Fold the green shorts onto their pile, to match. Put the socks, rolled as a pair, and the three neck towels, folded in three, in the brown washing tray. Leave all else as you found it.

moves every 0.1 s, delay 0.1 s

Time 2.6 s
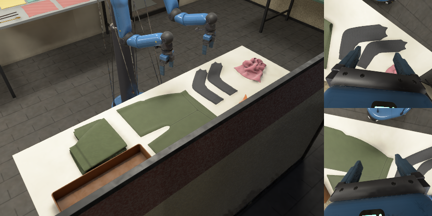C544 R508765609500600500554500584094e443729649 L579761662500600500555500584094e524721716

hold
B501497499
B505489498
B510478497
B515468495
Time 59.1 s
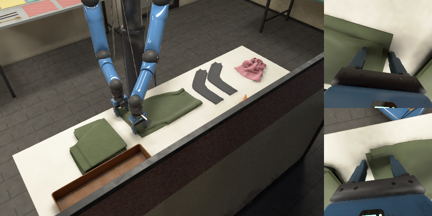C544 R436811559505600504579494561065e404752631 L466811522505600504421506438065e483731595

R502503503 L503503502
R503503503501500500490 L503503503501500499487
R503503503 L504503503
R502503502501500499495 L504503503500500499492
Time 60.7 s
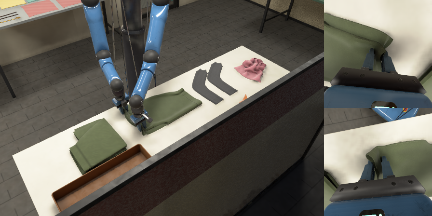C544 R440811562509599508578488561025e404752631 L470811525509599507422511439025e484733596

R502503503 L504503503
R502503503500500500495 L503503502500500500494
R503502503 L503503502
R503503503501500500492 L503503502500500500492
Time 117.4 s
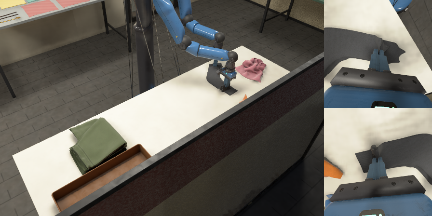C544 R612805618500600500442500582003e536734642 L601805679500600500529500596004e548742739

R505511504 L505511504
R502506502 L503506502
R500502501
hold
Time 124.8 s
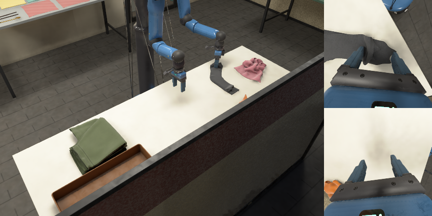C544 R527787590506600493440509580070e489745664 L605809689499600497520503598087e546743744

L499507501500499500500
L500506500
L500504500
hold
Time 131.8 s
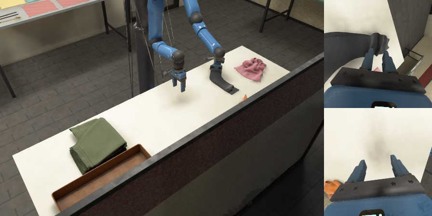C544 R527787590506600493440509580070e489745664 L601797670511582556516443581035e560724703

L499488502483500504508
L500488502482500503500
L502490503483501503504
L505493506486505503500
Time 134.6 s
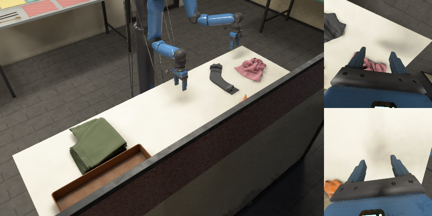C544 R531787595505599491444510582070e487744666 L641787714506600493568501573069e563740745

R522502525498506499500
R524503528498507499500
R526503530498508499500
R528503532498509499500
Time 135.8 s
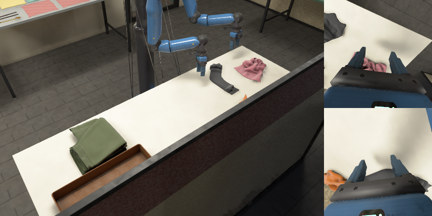C544 R569792638502597476480524595070e487745656 L641787714506600493568501573069e563740745

R533503538498510499500
R532503536498510499500
R531503534498509499500
R529503533498509499500
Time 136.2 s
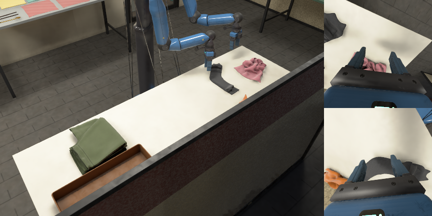C544 R584793654499596472495528596070e504745657 L641787714506600493568501573069e563740745

R526502531498508499500
R524502528498507499500
R522502525498506499500
R520501523499506499500
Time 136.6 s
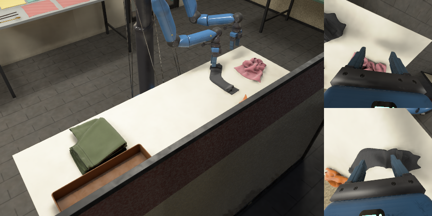C544 R595795667496595468507533594070e519741663 L641787714506600493568501573069e563740745

R517501520499505499500
R513501516499504500500
R507500509
hold
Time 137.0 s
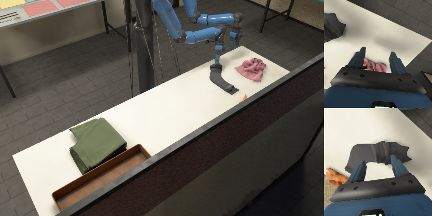C544 R602795675494594466514535593070e529737668 L641787714506600493568501573069e563740745

hold
hold
hold
R501503505503500499503
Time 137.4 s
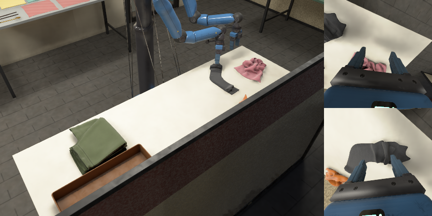C544 R602795675494594466514534593070e530737668 L641787714506600493568501573069e563740745

R502506512507501498509
R503508515510501498500
R503509516512500498509
R503511516514500498500
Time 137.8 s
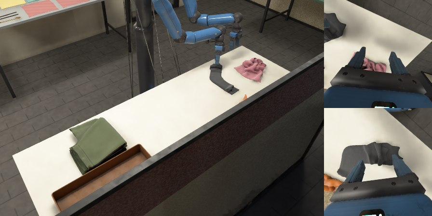C544 R603798681496597477515523596086e530737668 L641787714506600493568501573069e563740745

R502513514515500497500
R501515508511500498500
R500516503506500499500
R500516501
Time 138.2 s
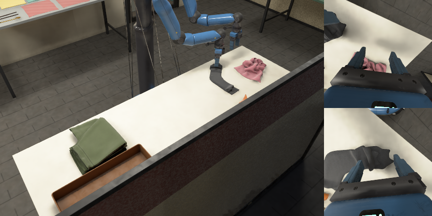C544 R604804685499600495516505599086e528738666 L641787714506600493568501573069e563740745

R500515500
R501513501
R500510500
R499506500
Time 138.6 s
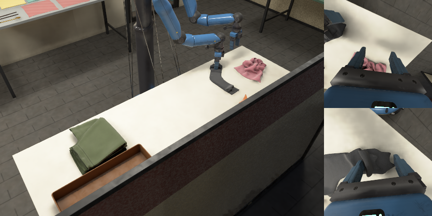C544 R604811686499600496516504599086e529737666 L641787714506600493568501573069e563740745

hold
R499502500500500500503
hold
hold
hold
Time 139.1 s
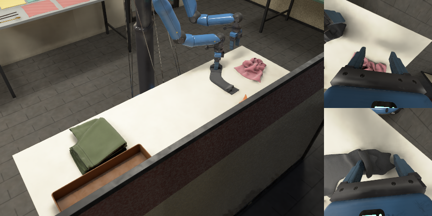C544 R604811686500600496516504599086e529737666 L641787714506600493568501573069e563740745

hold
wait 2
R499502498500500500492
R499502497500500500486
R499502496
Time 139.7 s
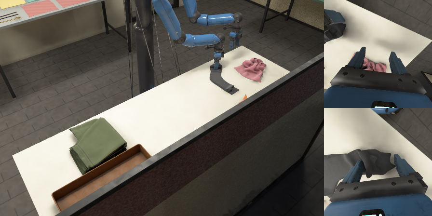C544 R604811685500600496515504599089e529737666 L641787714506600493568501573069e563740745

R498502495499500500480
R498502495
R498502496500500500493
R499502495
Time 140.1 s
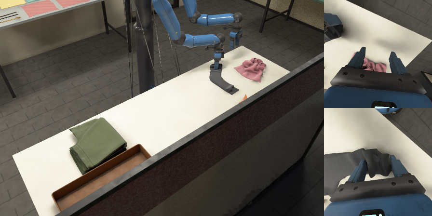C544 R604811684500600495516505599062e528738665 L641787714506600493568501573069e563740745

R499502495500500501493
R499502495499500501500
R499502496499500500494
R498502495
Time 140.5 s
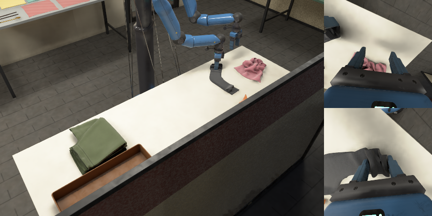C544 R604811682499600494515506599049e528738665 L641787714506600493568501573069e563740745

R498502495500501500493
R498502495499501501500
R499502496499500501494
R499502496499500500500
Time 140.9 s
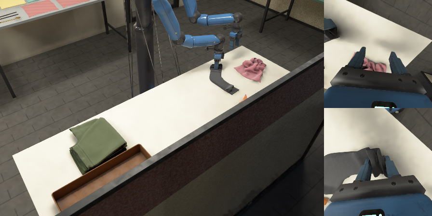C544 R603811680499600492516508598036e528738664 L641787714506600493568501573069e563740745

R499502496499500500493
R498502495498500501500
R498502495498500501493
R499502495498500500500
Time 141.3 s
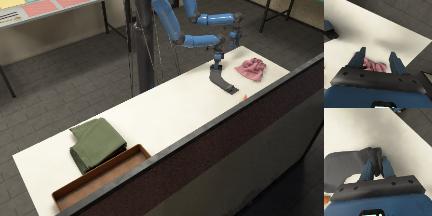C544 R603811679499599490516510598022e528738664 L641787714506600493568501573069e563740745

R499502496498500500494
R499502496
R499502496500500501485
R498502496
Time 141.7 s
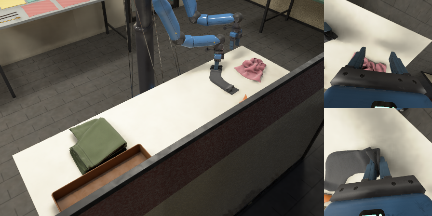C544 R603811677499599488516512598010e528738664 L641787714506600493568501573069e563740745

R499502497500500500500
R499502498
hold
hold
R499496498499500500500
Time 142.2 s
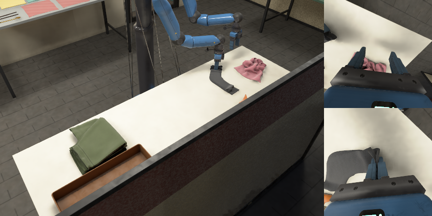C544 R603811676499599488516512598008e527738664 L641787714506600493568501573069e563740745

R498489496498499501500
R498485495497499501500
R499483495496499501500
R499481494496499501500
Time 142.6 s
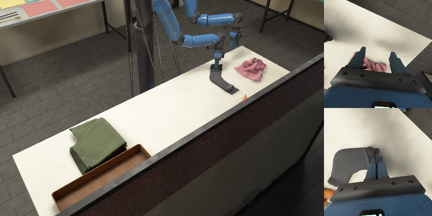C544 R602806675498599485515515598008e527739664 L641787714506600493568501573069e563740745

R499480493496498501500
R498480491495498501500
R498479490495498501500
R497478489495495500500
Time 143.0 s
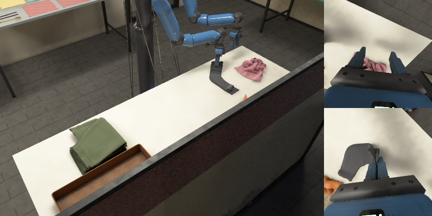C544 R602797671497598478512522597007e526739664 L641787714506600493568501573069e563740745

R497478487494491500500
R497477484493488499500
R497476481492486499500
R497475479492485499500
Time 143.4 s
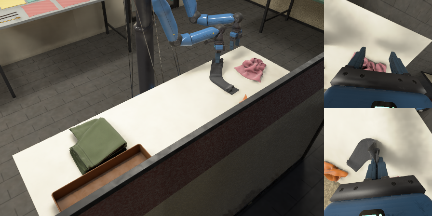C544 R600787665502595470498530595007e523740663 L641787714506600493568501573069e563740745

R496476478492485500500
R495477477492485500500
R495478477492485499500
R496480477492484498500
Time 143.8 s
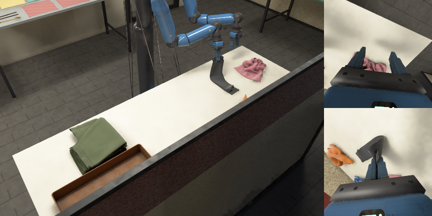C544 R599777655511591461477541588007e517742661 L641787714506600493568501573069e563740745

R496482479493483498500
R496484481495482498500
R496486481497481498500
R496487482497481498500
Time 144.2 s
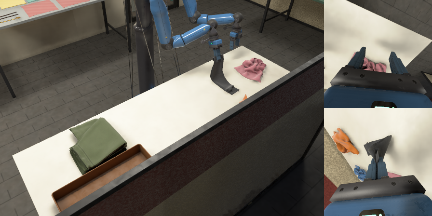C544 R597769646525587458457549576007e509744658 L641787714506600493568501573069e563740745

R496487483497481498500
R496488484498481498500
R496490484498481498500
R496490484497481497500
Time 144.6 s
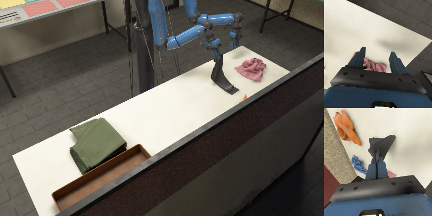C544 R595764639539585465439552559007e500745656 L641787714506600493568501573069e563740745

R496490485497481497500
R495490486498481498500
R495491486498482498500
R496491486497482497500
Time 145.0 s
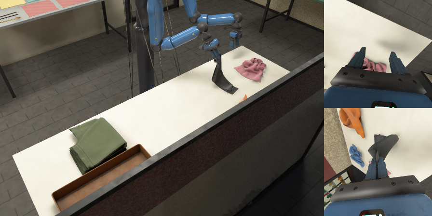C544 R593760632551583475427556538007e492745655 L641787714506600493568501573069e563740745

R495491487497482498500
R495491488499483499500
R495491488499483500500
R495492489499483500500
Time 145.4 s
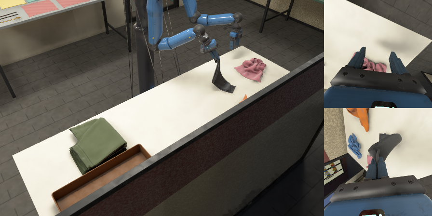C544 R591756626558581488421559517007e490745657 L641787714506600493568501573069e563740745

R496493490500484500500
R496493490500485501500
R495494490500486501500
R495494491500487500500
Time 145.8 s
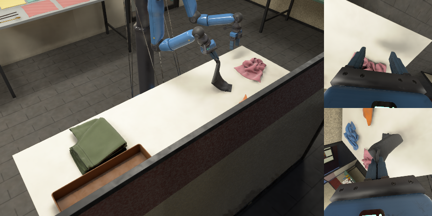C544 R589753622559581501419559498007e494745655 L641787714506600493568501573069e563740745

R496495492500487500500
R496495493499488500500
R496495493499489500500
R496495494500489500500
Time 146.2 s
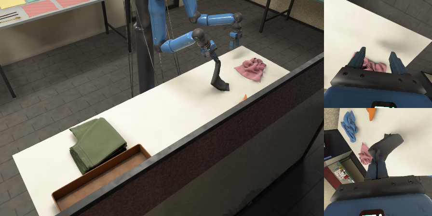C544 R587750618558581512421559483007e498745652 L641787714506600493568501573069e563740745

R496496495500490501500
R497496495500491501500
R498497495500492500500
hold
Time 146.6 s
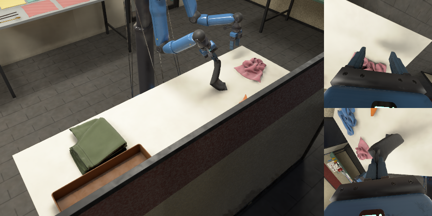C544 R586749616555581520424559472007e502745648 L641787714506600493568501573069e563740745

hold
hold
hold
R499499500
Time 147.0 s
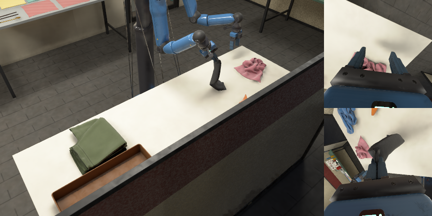C544 R586749615555581522425559470007e503744647 L641787714506600493568501573069e563740745

R499496500e500497500 L500496500e500497500
R500490500e500490500 L500489500e500489500
R500482500e500482500 L500481500e500482500
R500476500e501479499 L500476500e500479500
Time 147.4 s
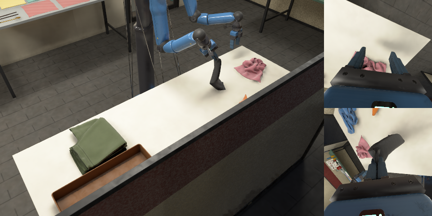C544 R586745615555581522425559470007e503742647 L641783714506600493568501573069e563738745

R499474500e502479498 L499475500e501479500
R499476501e501479499 L499477500e500480500
R500483500e499480501 L500483500e500480500
R500491500e497485502 L500491500e500485500
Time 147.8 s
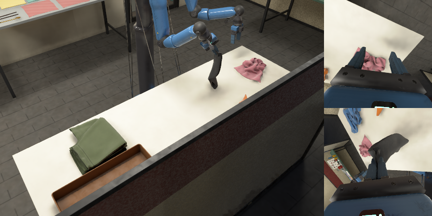C544 R585735615555581521425559470007e504733647 L641773714506600493568501573069e563728745

hold
R500500500
hold
hold
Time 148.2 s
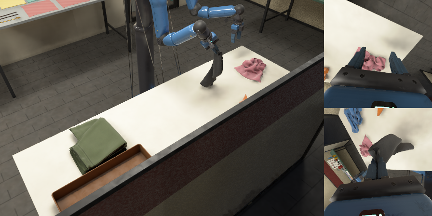C544 R585734615555581521425559470007e503729647 L641772714506600493568501573069e563725745

hold
hold
hold
hold
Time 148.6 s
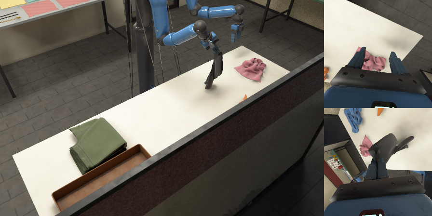C544 R585734615555581521425559470007e503730647 L641772714506600493568501573069e563725745

hold
L500500500
L500500498
L499500494498499500500
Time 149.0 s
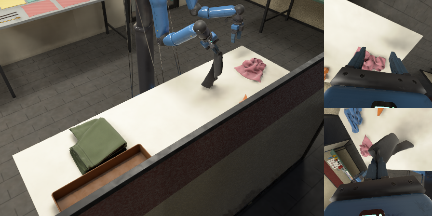C544 R585734615555581521425559470007e503729647 L641772714506600493568501573069e563725745

L497500488495497500500
L496501482493496500500
L495501475491495500500
L492500469488493500500
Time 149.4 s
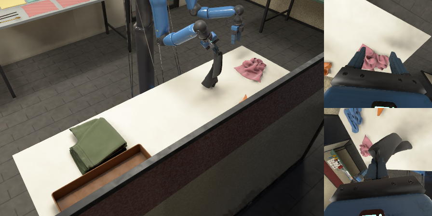C544 R585734615555581521425559470007e503729647 L639772708506599485565507576069e562725745

L490498463486491501500
L487496459484490503500
L484494454482489505500
L481492451479488508500
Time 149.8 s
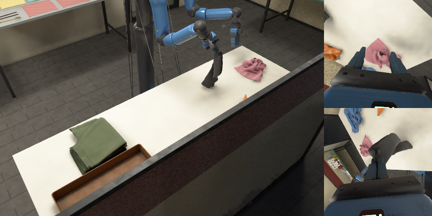C544 R585734615555581521425559470007e503729647 L634771691507594465553526581069e559726744

L478488448477486510500
L474483447476485513500
L471478447476484517500
L469474448475484522500
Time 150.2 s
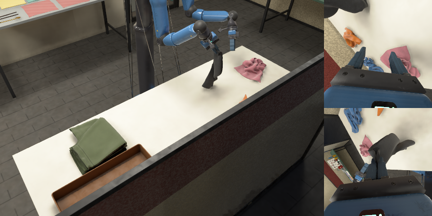C544 R586734615555581521425559470007e503729647 L624765668503578437528560575069e554727744

L466470451474484526500
L465465454473483531500
L465462459474484535500
L467459465475486539500
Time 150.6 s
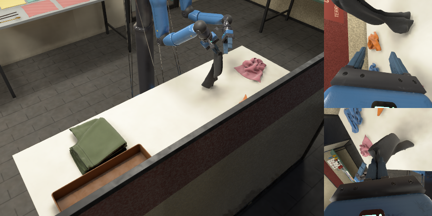C544 R585734615555581521425559470007e503729647 L610752647495548412480585548069e549728745

L468458471476487543500
L472459478477489547500
L475461484479491550500
L480463489480493552500
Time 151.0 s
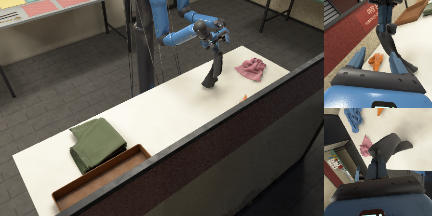C544 R585734615555581521425559470007e503729647 L597734635493511401422561512069e543729747

L484468493481495553500
L488473497483497554500
L492479501484499555500
L495486503485501555500
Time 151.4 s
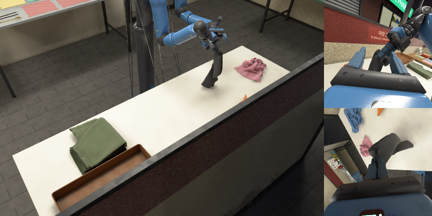C544 R585734615555581521425559470007e503729647 L590721632504483402401486499069e537730751

L497493504487502554500
L497499504488502553500
L497504504489502551500
L497510505490503549500
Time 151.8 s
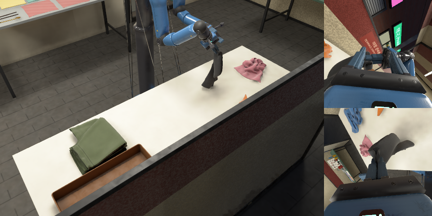C544 R585734615555581521425559470007e503729647 L589719634520474406444418511069e533730755

L497513504491503547500
L496516504492503544500
L494518503493503540500
L493519503494503537500
